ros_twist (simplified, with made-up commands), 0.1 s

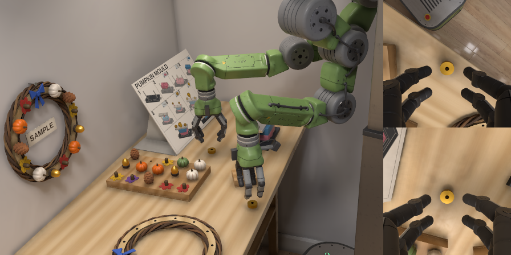R 454 189 70, 0 0 -100, -79 -61 0, 45, tips 18 -30 146, 18 31 146, -18 31 146, -18 -30 147. L 154 379 69, 0 0 -100, -77 64 0, 46, tips 18 31 147, 18 -31 147, -18 -31 146, -18 30 146. Base. Camera -492 1274 818, 62 -65 -44, -75 -65 -9

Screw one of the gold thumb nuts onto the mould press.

right_twist: {linear: {x: -0.038, y: 0.034, z: -0.099}, angular: {x: 0.00, y: 0.00, z: 0.00}}
right_gripper: {position: 0.045}
right_thumb: {thumb_x: 0.000, thumb_y: 0.000, thumb_z: 0.000}
right_index: {index_x: 0.000, index_y: 0.000, index_z: 0.000}
right_middle: {middle_x: 0.000, middle_y: 0.000, middle_z: 0.000}
right_ring: {ring_x: 0.000, ring_y: 0.000, ring_z: 0.000}
left_twist: {linear: {x: 0.000, y: 0.000, z: 0.000}, angular: {x: 0.00, y: 0.00, z: 0.00}}
left_gripper: {position: 0.045}
left_thumb: {thumb_x: 0.000, thumb_y: 0.000, thumb_z: 0.000}
left_index: {index_x: 0.000, index_y: 0.000, index_z: 0.000}
left_middle: {middle_x: 0.000, middle_y: 0.000, middle_z: 0.000}
left_ring: {ring_x: 0.000, ring_y: 0.000, ring_z: 0.000}
cmd_vel: {linear: {x: 0.000, y: 0.000}, angular: {z: 0.00}}
